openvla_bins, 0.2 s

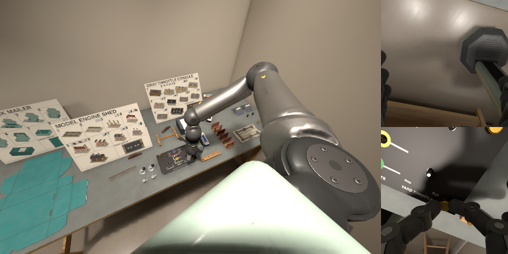R 14 174 752, 1 65 76, 54 -64 54, 8, tips 0 -13 144, 23 78 145, 0 12 145, -23 79 145. L -548 333 177, 0 66 75, 82 -43 37, 126, tips 0 76 145, 23 -74 147, 0 -74 147, -23 -74 147. Base. Head -34 49. Camera 738, 0 -66 -75

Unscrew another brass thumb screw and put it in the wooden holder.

128 128 127 128 111 108 0 128 121 131 128 128 128 128 138 132 128 128 128 128 128 128 128 128 128 255 128 128 128 128 128 128 128 128 128 128 128 128 128 128 128 128 128
